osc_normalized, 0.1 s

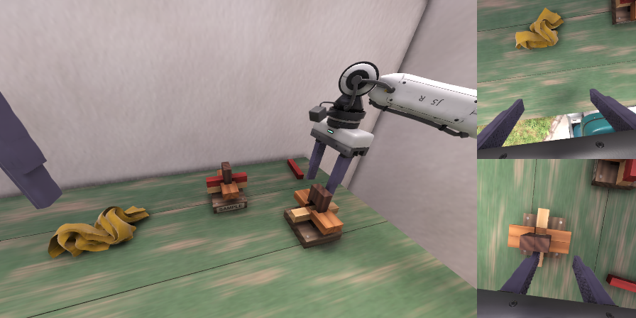R 443 -330 124, 0 6 -100, 100 -3 0, 64. L 340 220 283, 0 0 -100, 0 -100 0, 128. Base. Camera 158 -23 402, 84 -22 -49, -25 -97 0

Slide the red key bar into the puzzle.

[0.055, -0.025, 0.023, 0.043, -0.012, -0.170, 0.00, 0.000, 0.000, 0.000, 0.000, 0.000, 0.000, -1.00, 0.000, 0.000, 0.000]
